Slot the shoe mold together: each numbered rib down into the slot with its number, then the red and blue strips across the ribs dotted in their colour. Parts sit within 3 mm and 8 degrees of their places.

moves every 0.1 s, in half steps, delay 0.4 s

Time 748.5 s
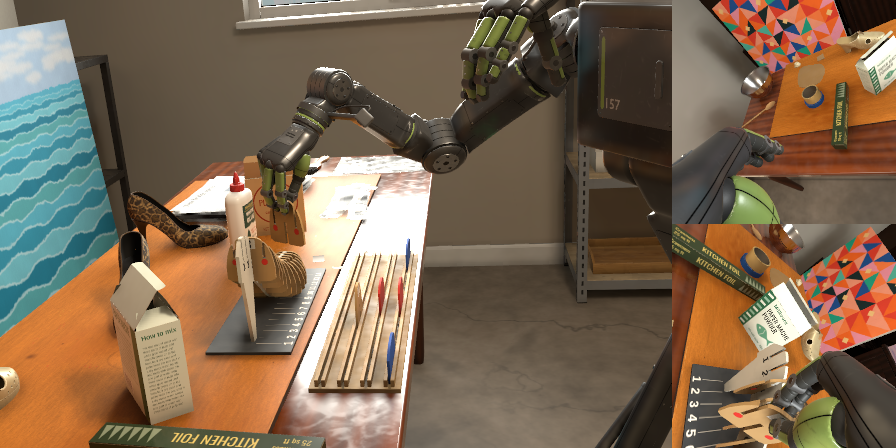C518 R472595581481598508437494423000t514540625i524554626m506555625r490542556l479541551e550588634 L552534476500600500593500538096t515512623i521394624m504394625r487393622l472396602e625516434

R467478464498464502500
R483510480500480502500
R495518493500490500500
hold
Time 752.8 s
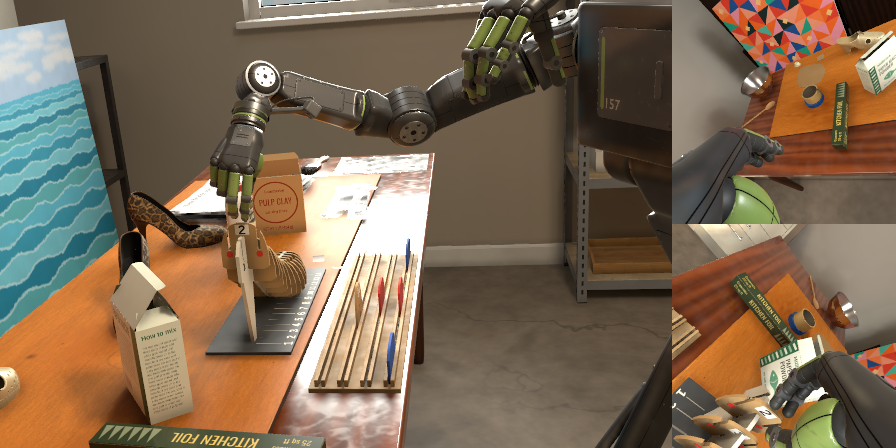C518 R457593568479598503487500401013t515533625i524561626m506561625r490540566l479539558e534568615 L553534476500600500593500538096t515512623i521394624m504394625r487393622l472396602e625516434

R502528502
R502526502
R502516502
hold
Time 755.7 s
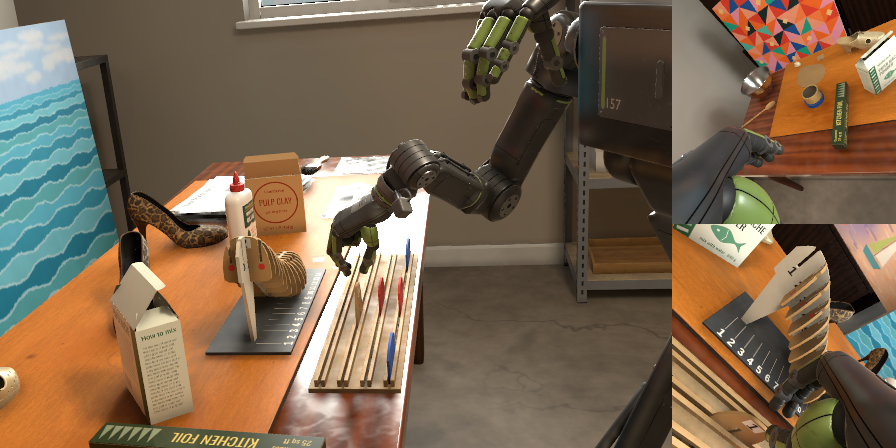C518 R503627577496598522401494513013t515533625i524560626m506561625r490540566l479539559e573610620 L553535476500600500593500538096t515512623i521394624m504394625r487393622l472396602e625516434

hold
hold
R500498502
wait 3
R500510502
R500524500
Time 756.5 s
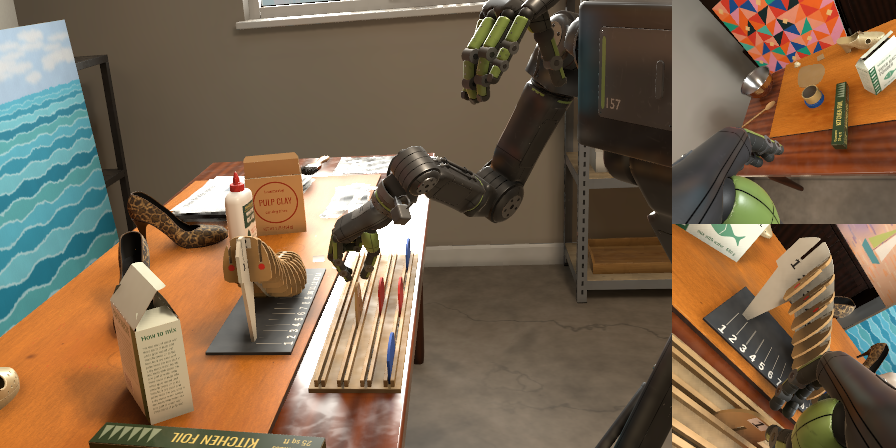C518 R503629577497598522401494514013t515533625i524560626m506561625r490540566l479539559e573611619 L553535476500600500593500538096t515512623i521394624m504394625r487393622l472396602e625516434

R502534500
R504536499t500506500i500493500m500496501
R502522502
R500506502t500506500i500493499m500495500
Rt500506499i500495499m500494499
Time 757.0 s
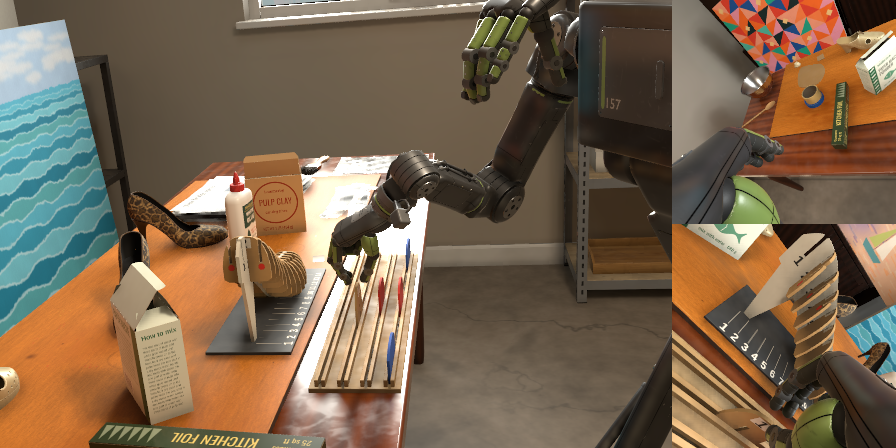C518 R502631577497597522401494514013t515533625i524560626m506561625r490540566l479539559e574611620 L553534476500600500593500538096t515512623i521394624m504394625r487393622l472396602e625516434

Rt500501499i500498499m500494499
Rm500495500
Rt500506498i499497499m500500499
Rt501512497i499495499m500500499r500500498l500500499
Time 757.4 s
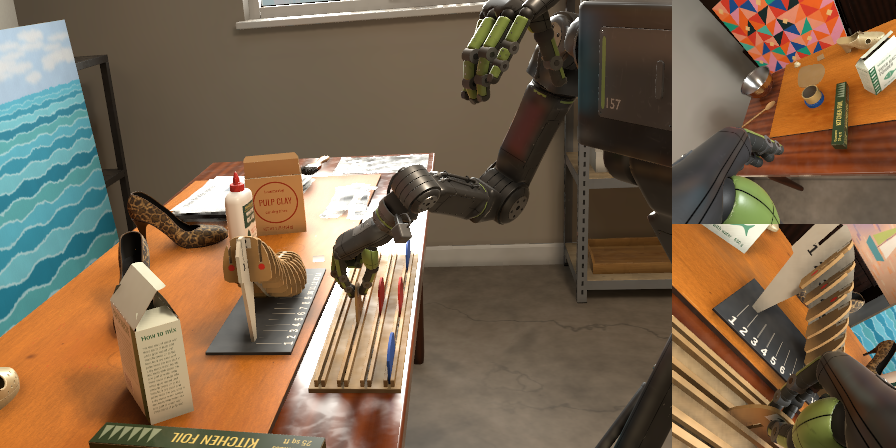C518 R502636577497598522401494514003t515538625i524554626m506557626r490540566l479539559e576612620 L553534476500600500593500538096t515512623i521394624m504394625r487393622l472396602e625516434

Rt501516495i498494498m500498497r500500497l501500497
Rt501514496i498493497m500495497
R502494500t501512496i498492497r500500497l501501497
R498470498r500500497l501501498
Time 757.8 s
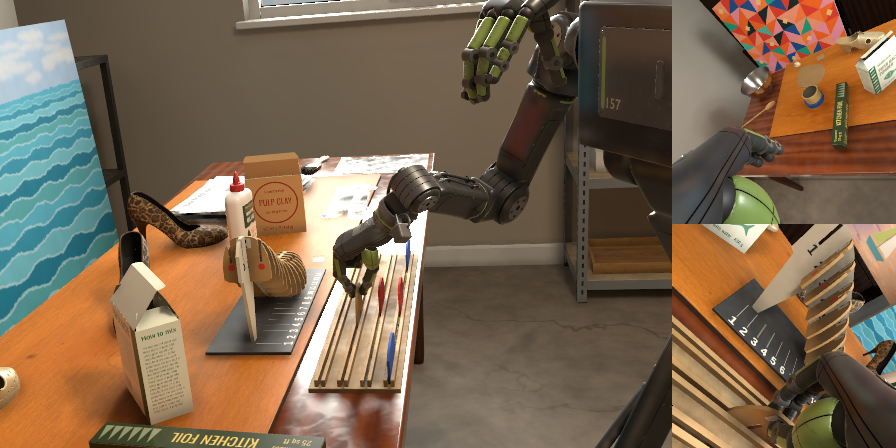C518 R502636577497598522401494514001t515537625i524553625m506553626r490540566l479539559e576612620 L553535476500600500593500538096t515512623i521394624m504394625r487393622l472396602e625516434

R487444496500496498500l500500498e467486494
R470428490500484498500r500500497l500500498e449476496
R456424483500468500500
R449422480498454500500r500501497l500501498
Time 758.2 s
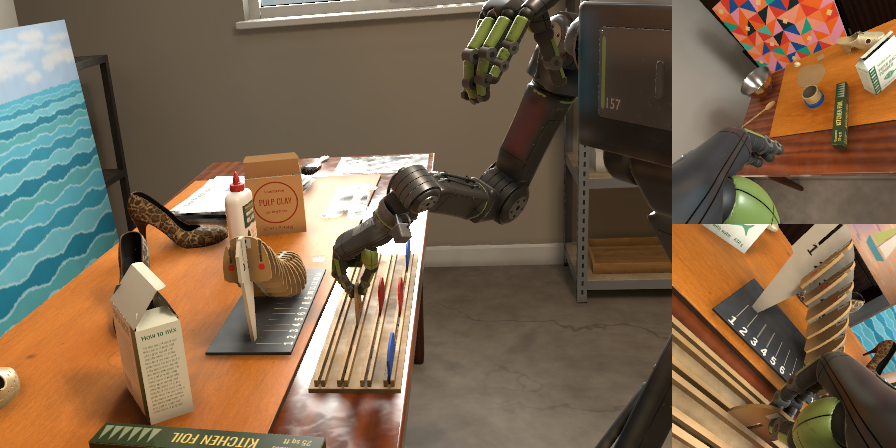C518 R502636577497598522401494514000t515540624i524554626m506555625r490540563l479539556e576612620 L553535476500600500593500538096t515512623i521394624m504394625r487393622l472396602e625516434

R451426482498448500500
R454430484498446500500
R454430484498444502500r500501498l500501499
R452430484498444502500
